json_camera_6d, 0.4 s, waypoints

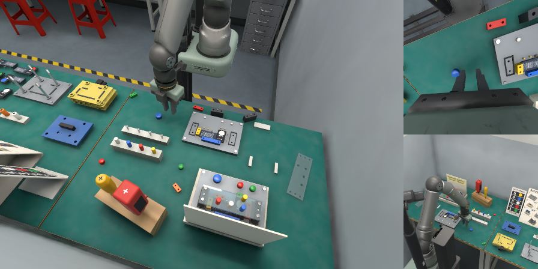R -121 -97 735, -4 56 83, 87 43 -25, 24. Base. Camera 1440, 4 -56 -83
{"arm": {"position": [-0.121, -0.097, 0.735], "rotation": [0.492, -0.708, 0.506, 0.870, 0.426, -0.250], "gripper": 0.024}, "base": [0.000, 0.000, 0.000]}

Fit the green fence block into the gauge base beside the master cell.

{"arm": {"position": [-0.248, -0.166, 0.789], "rotation": [0.718, -0.560, 0.413, 0.695, 0.612, -0.378], "gripper": 0.024}, "base": [0.000, 0.000, 0.000]}
